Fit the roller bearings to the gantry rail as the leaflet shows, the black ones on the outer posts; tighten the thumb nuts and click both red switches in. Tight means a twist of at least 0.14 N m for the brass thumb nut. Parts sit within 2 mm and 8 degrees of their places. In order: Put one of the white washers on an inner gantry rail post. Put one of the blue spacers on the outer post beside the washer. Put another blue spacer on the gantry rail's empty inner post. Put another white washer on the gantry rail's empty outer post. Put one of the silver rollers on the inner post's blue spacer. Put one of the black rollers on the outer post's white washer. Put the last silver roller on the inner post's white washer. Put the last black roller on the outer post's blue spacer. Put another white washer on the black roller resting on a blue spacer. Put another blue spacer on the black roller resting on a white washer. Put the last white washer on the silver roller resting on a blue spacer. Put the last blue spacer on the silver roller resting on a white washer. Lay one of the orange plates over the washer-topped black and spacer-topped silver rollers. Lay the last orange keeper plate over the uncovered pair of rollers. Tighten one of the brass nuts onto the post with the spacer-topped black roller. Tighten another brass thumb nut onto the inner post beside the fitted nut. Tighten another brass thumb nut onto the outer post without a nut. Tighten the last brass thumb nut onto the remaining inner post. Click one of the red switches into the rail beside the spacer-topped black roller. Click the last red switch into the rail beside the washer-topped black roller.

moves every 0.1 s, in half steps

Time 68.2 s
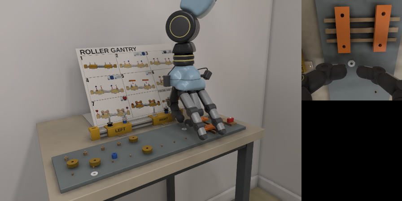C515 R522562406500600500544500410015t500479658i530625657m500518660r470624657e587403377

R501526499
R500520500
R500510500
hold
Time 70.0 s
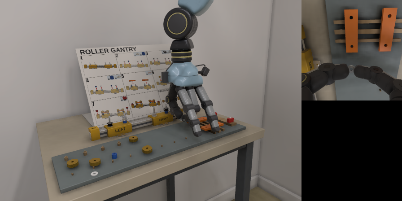C515 R521559409500600500544500410007t500483658i530613666m500514660r470613666e588403377

R466460584
R466466581
R467470575
R473480561
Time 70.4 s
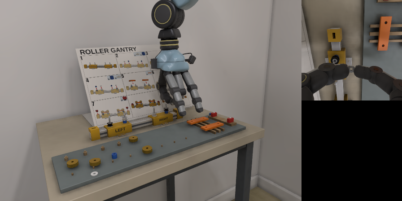C515 R513550428500600499545499410007t500483658i530612667m500514660r470612667e589409382

R483490543
R491500522
hold
R499500501
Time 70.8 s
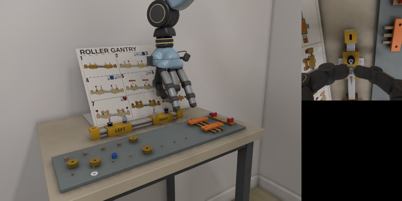C515 R510549434500600499544499410007t500483658i530612667m500514660r470612667e588413384

hold
hold
R500506500
R500512500
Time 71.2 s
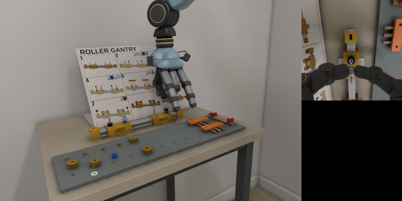C515 R510549434500600500544500410007t500483658i530612667m500514660r470612667e588413384

R500516500
R500514500
R500512500
R501512499
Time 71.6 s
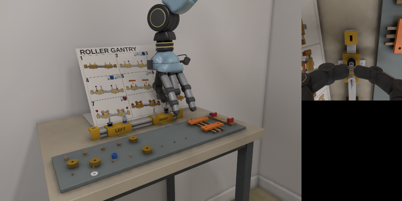C515 R510552434500600500544500410007t500483658i530612667m500514660r470612667e587414385

R501516499
R500518500
R500514500
R500510500
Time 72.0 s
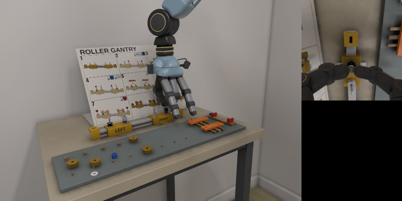C515 R510556434500600500544500410007t500483658i530612667m500514660r470612667e587416385

hold
hold
hold
Rt500502499i500499501m500498499r500499501
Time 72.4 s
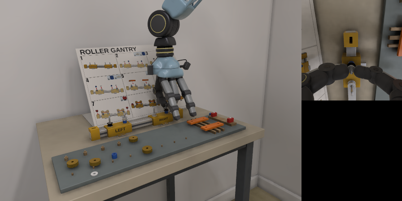C515 R510556434500600500544500410007t500483658i530612667m500514660r470612667e587417386

Rt500501500i500499500m500499500r500499500
Rt500499500i500500499m500501500r500500499
Ri500501499r500501499
Rt500498500m500502500
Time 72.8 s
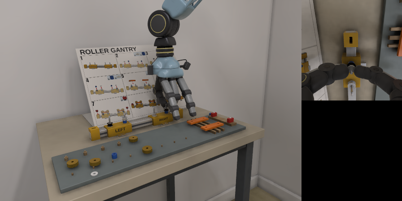C515 R510556434500600500544500410008t500483658i530611667m500514660r470611667e587417386

Rt500496500i500506497m500504500r500506496
Rt500497500i500508494r500509494
Ri500509493r500509493
R499496499i500507494r500506495
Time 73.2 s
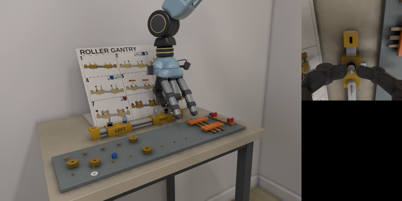C515 R510556434500600500544500410015t500480658i530619662m500518660r470621660e587417386

R499474499i500505496r500503497
R495454491
R481458463i500501499
R463480428500498500500r500505496
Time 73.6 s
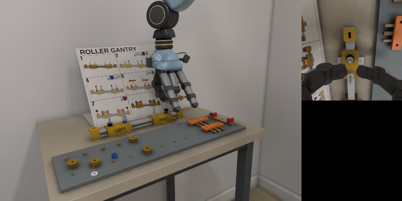C515 R510550433500600500544500410015t500480658i530624657m500518660r470620661e587412383

R452500411
R451506406500498500500i500501499
R453510407500496500500
R452510408
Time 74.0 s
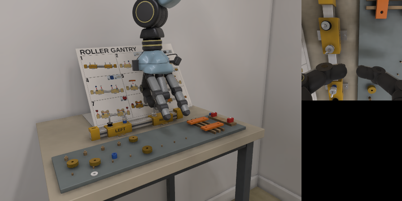C515 R499550412500600500546500411015t500479658i530625657m500518660r470625657e579408375

R452510408500498500500
R453508409500498500500
R453508409
R452510408500496500500
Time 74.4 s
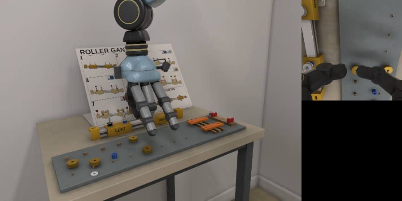C515 R488552393500600500547501412015t500479658i530625657m500518660r470625657e571408366

R452510408
R453510409
R456512415500498500500
R461516427
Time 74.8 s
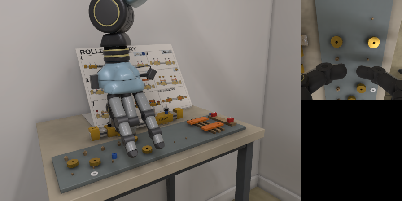C515 R478555374500600501549501413015t500479658i530625657m500518660r470625657e562409357

R475520450499498501500
R488522476
R496516493
R499506499
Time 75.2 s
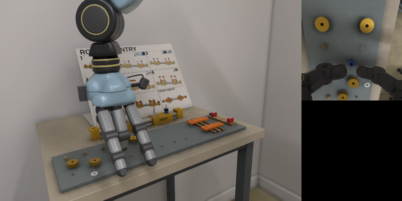C515 R475559367500600500550500413015t500479658i530625657m500518660r470625657e558412354

hold
hold
hold
hold
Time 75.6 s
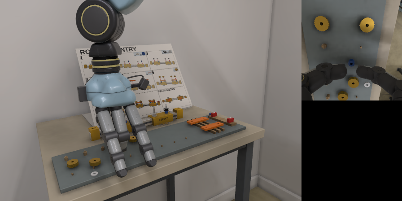C515 R475559367499600500550500413015t500479658i530625657m500518660r470625657e558412354

R500510500
R500522500
R500526500
R501520499
